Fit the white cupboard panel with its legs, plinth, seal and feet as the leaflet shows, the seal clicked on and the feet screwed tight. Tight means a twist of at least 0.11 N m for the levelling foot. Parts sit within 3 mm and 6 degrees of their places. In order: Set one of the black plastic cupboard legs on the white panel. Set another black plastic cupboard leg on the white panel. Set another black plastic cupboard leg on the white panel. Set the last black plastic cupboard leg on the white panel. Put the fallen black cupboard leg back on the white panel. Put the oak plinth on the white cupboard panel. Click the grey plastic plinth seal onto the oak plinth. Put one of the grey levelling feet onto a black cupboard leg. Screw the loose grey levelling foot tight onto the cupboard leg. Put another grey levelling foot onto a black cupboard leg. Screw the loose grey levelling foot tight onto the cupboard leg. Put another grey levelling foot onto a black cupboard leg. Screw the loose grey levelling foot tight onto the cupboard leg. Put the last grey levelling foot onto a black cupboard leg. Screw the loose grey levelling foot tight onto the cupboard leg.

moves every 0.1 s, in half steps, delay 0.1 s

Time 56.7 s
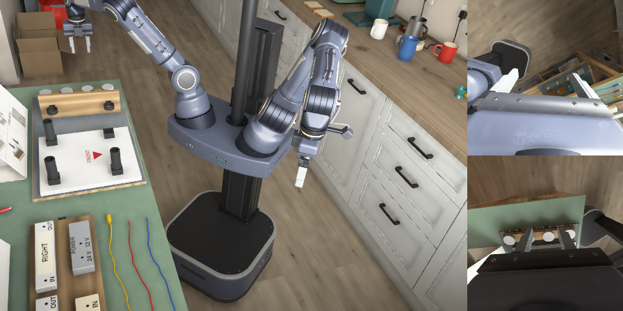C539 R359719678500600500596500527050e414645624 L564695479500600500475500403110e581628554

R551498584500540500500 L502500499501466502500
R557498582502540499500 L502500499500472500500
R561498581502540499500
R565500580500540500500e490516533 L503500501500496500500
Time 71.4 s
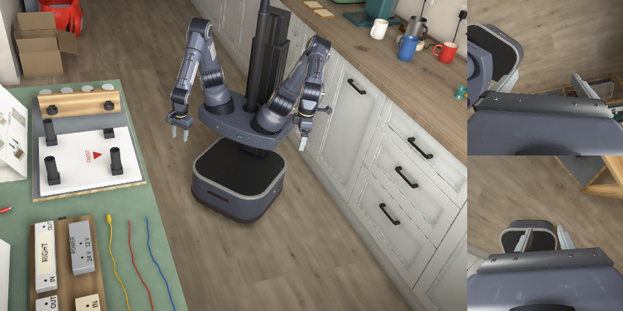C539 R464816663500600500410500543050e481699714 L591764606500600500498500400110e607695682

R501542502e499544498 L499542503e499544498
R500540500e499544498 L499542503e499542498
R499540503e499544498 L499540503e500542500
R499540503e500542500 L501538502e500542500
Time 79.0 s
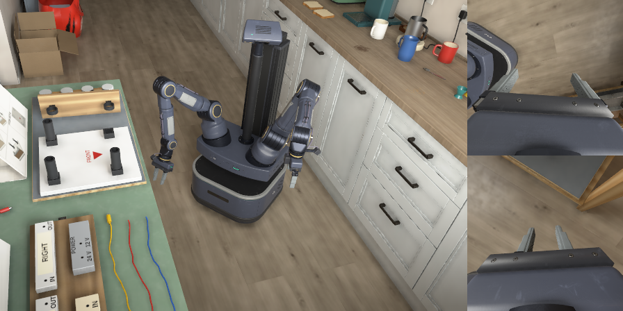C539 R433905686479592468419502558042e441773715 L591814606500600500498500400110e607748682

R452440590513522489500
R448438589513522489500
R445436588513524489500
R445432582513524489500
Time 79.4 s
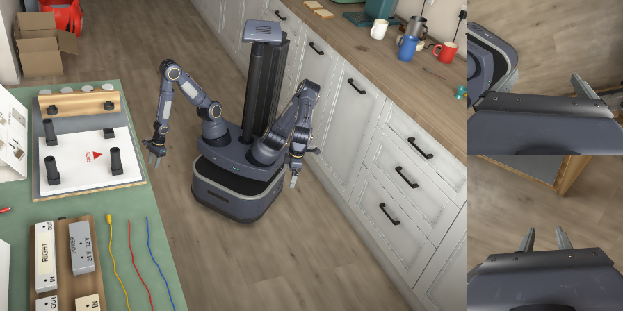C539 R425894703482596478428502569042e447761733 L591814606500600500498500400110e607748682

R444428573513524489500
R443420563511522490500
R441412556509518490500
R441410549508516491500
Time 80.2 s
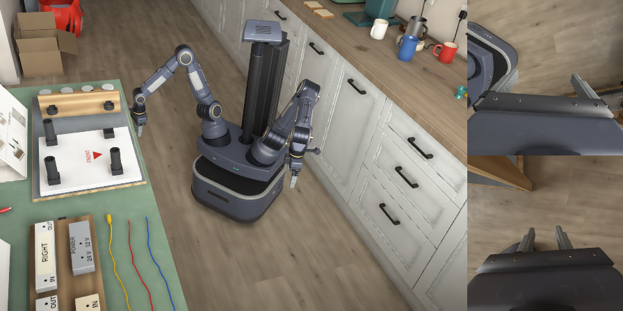C539 R399859730492600495450500587042e461750752 L590814606500600500498500400110e607748682

R436408528503512495500
R434406524504510494500
R434408522503510495500
R432408517503510495500
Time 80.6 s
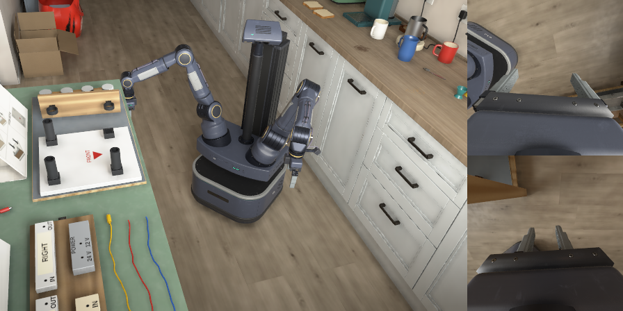C539 R386840736496600498458500591042e460751751 L590814606500600500498500400110e607748682

R434410511503510495500
R442422505503508495500
R453438503503508497500
R473464501
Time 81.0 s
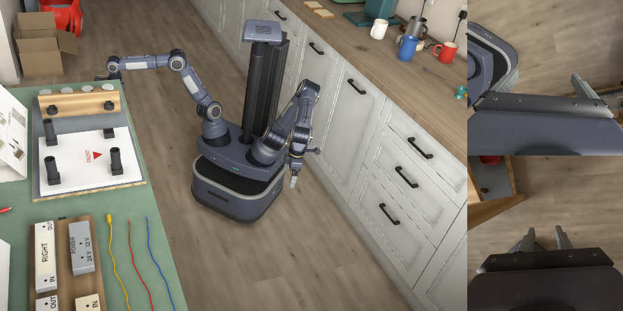C539 R373821738500600499464500593042e451756745 L590814606500600500498500400110e607748682

hold
hold
hold
L502498499
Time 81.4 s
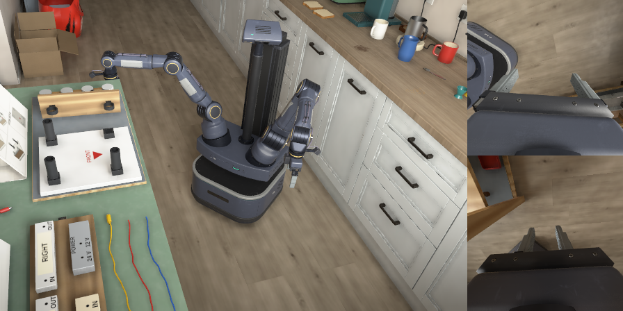C539 R370817738500600500466500594042e448758743 L590814606500600500498500400110e607748682

R500496500 L502494499
R500488500e499488503 L501488502e500488500
R500478500e499478503 L501480502e500476500
R501470502e498468501 L501470502e500466500
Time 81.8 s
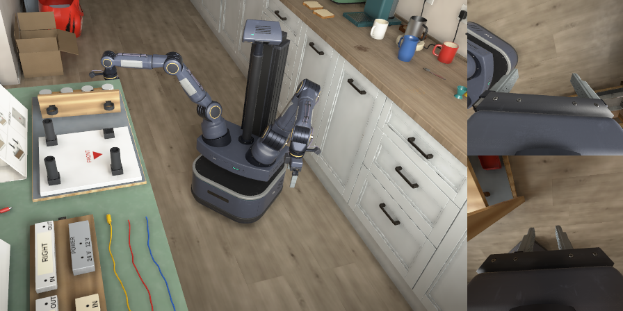C539 R370816738500600500466500594042e448758743 L591813606500600500498500400110e607747682

R501464502e499464498 L502464499e499462498
R500456500e500458500 L500456500e500458500
R500448500e500458500 L501450502e500456500
R501444502e500458500 L501446502e501456502
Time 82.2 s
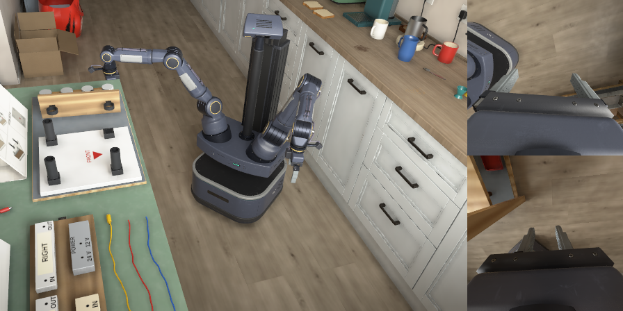C539 R369808738500600500466500594042e447750743 L590806606500600500498500400110e607739682

R503446501e500456500 L503446501e500456500
R502454499e500458500 L502456499e499458498
R502456499e500458500 L500456500e499458498
R501460502e500458500 L500460500e499458498
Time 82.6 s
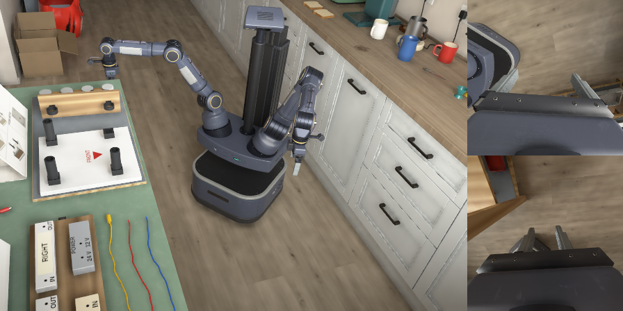C539 R369798738500600500466500594042e447741743 L591795606500600500498500400110e607731683

R501460502e500458500 L501458502e500458500
R501454502e500456500 L503456501e500456500
R503454501e500456500 L503456501e500456500
R503454501e500456500 L500456500e500456500
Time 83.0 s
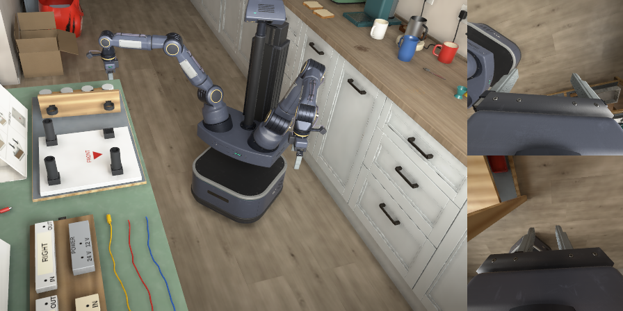C539 R369789738500600500466500594042e447732743 L591786606500600500498500400110e607722683

R500456500e499456498 L500456500e499456498
R500454500e499456498 L500454500e500456500
R502456499e500458500 L503456501e500456500
R503456501e500456500 L503456501e500456500
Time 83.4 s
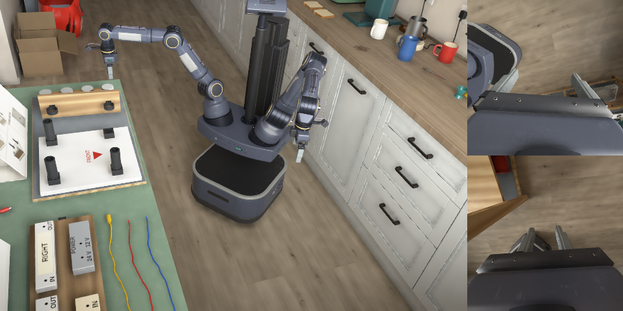C539 R369780738500600500466500594042e447723743 L590777606500600500498500400110e607712682

R501454502e500456500 L503456501e500456500
R501456502e500456500 L501456502e500456500
R501454502e500456500 L501454502e500456500
R503458501e500458500 L501458502e500458500
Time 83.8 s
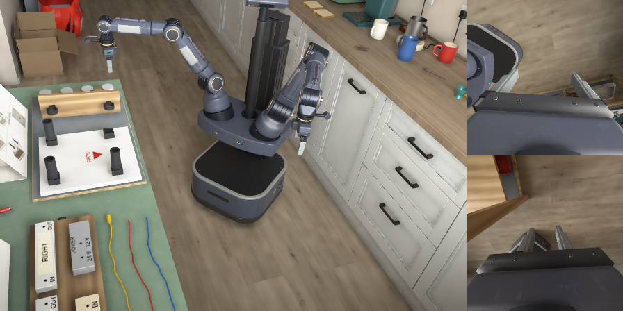C539 R369771738500600500466500594042e447714743 L590768606500600500498500400110e607703683

R502454499e500458500 L502456499e499458498
R502456499e500458500 L502458499e499458498
R501456502e500458500 L503458501e500458500
R501458502e500458500 L501460502e500458500
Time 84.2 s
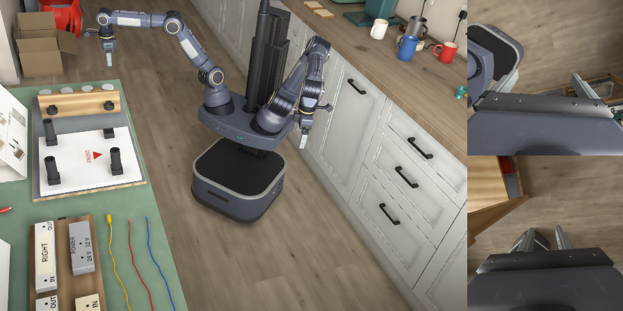C539 R369763738500600500466500594042e447705743 L591760606500600500498500400110e607694682

R501456502e500458500 L501456502e500456500
R503456501e500458500 L501456502e500456500
R503458501e500458500 L503456501e500458500
R501456502e500458500 L503458501e499458498
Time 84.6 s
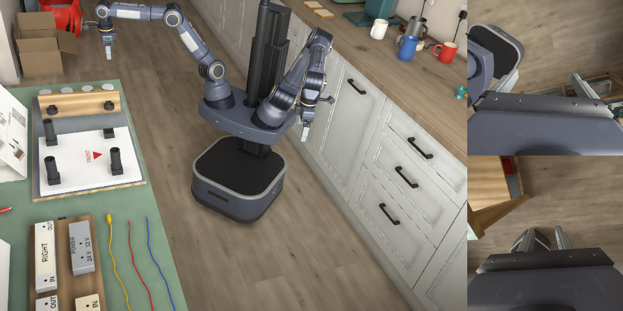C539 R369753738500600500466500594042e447696743 L590750606500600500498500400110e607686683

R501454502e499458498 L502456499e499456498
R503456501e499458498 L501458502e499458498
R502462499e500458500 L501462502e500458500
R501468502e500458500 L503470501e499458498
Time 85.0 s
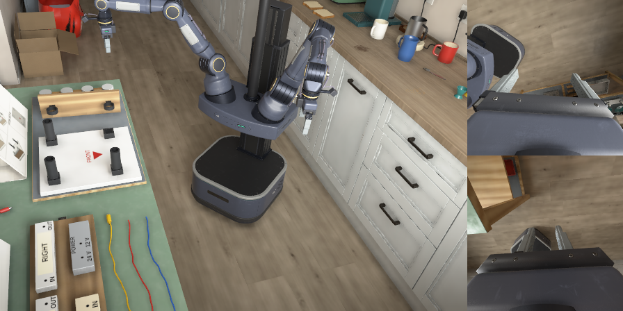C539 R369744738500600500466500594042e447687743 L590742606500600500498500400110e607677682

R501478502e500468500 L503478501e499468498
R502486499e500482500 L501486502e499482498
hold
hold
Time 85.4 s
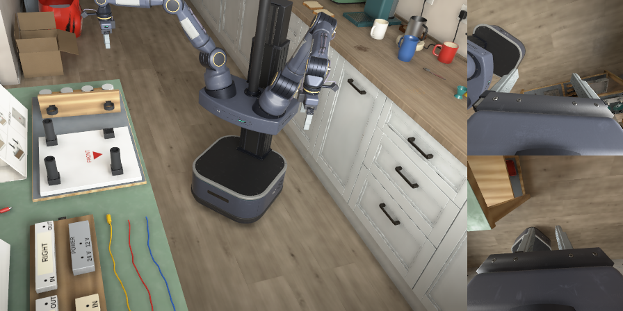C539 R369740738500600500466500594042e447681743 L590737606500600500498500400110e607670682

R501496502
B502502500
B508508500
B515516500
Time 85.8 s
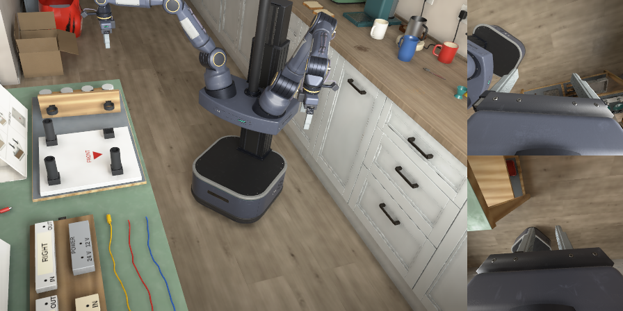C539 R369740738500600500466500594042e447681743 L590737606500600500498500400110e607670682

B523524500
B529530500
B535536500
B541542500
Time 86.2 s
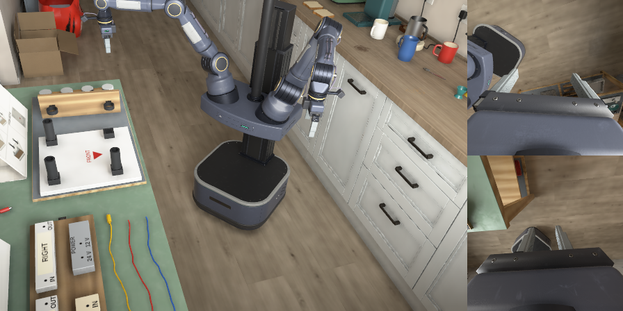C539 R373739724500600500466500594042e451681731 L594737592500600500498500400110e611670670

B545546501
B548548501
B549550500
B550551500
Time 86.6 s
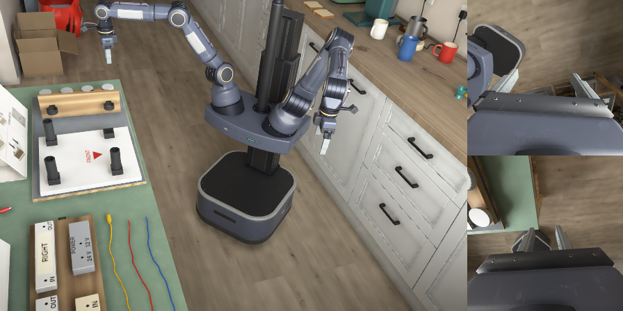C539 R380739697500600500466500594042e457681706 L601737566500600500498500400110e617670645

B550551500
B547548501
B544545500
B540540500
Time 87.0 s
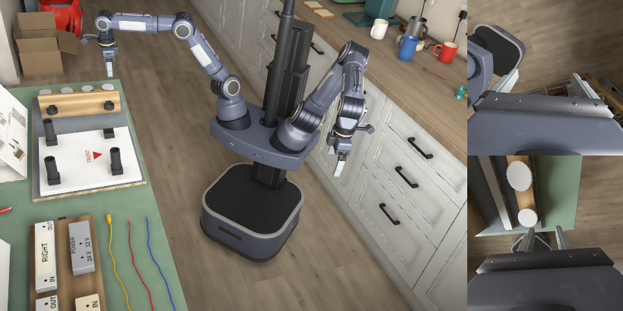C539 R387739669500600500466500594042e464681677 L609737537500600500498500400110e625670617

B535535500
B529529501
B522523500
B515515500
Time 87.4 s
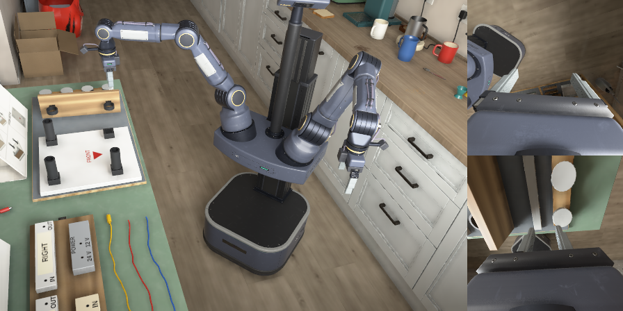C539 R392739649500600501466499594042e470681657 L614737518500600500498500400110e630670597

B508508500
hold
hold
hold
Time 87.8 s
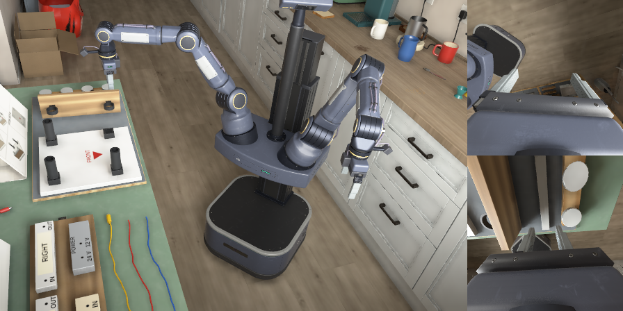C539 R393739646500600500466500594042e471681651 L615737515500600500498500400110e631670591

hold
hold
R503498501
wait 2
R498522501500500500494
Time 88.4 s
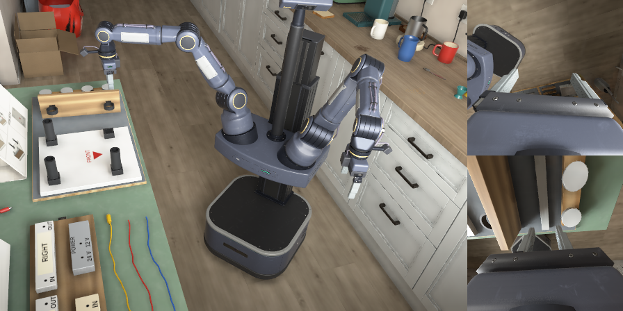C539 R393739646500600500466500594042e471681651 L614737515500600500498500400110e631670591

R496546499
R495560497
R495562497
R495556497498502501500
